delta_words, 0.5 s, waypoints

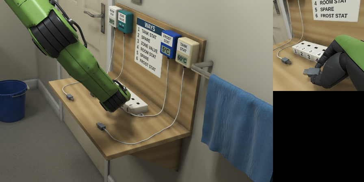R -68 563 1073, -40 74 54, 62 -21 76, 6, tips 15 32 124, 16 61 126, 6 44 66, -10 41 58. Camera 621, 2 43 90, 100 -6 0

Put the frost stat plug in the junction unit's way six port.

R left 15 away 35 ccw 4 close 6t502506498i501494499m500500500r500500499
